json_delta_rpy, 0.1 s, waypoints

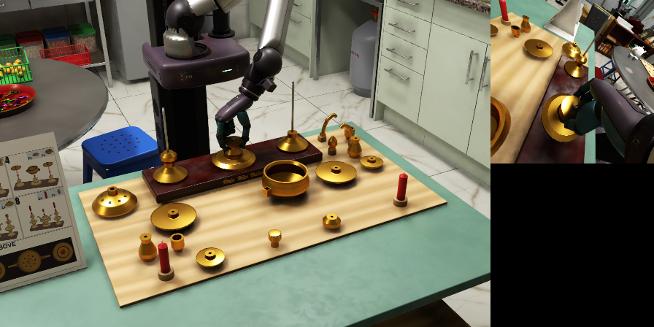R 413 3 85, 18 -2 -98, -12 -99 0, 20, tips 15 23 123, 16 69 125, 7 45 62, -10 43 56, -22 42 51. Base. Camera 1672 -467 809, -80 32 -50, 39 92 -3

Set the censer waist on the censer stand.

{"arm": {"position": {"x": 0.0, "y": 0.1, "z": 0.6}, "rotation": {"roll": -0.1, "pitch": 0.1, "yaw": 0.1}, "grip": 0.06, "thumb": {"thumb_x": 0.5, "thumb_y": 4.5, "thumb_z": -0.5}, "index": {"index_x": 0.0, "index_y": -5.5, "index_z": -1.0}, "middle": {"middle_x": 0.0, "middle_y": -1.0, "middle_z": 0.8}, "ring": {"ring_x": -0.4, "ring_y": -0.5, "ring_z": -0.2}, "little": {"little_x": 0.4, "little_y": 0.0, "little_z": -0.1}}, "base": {"forward": -0.1, "left": 0.1, "turn_left": 0.0}}
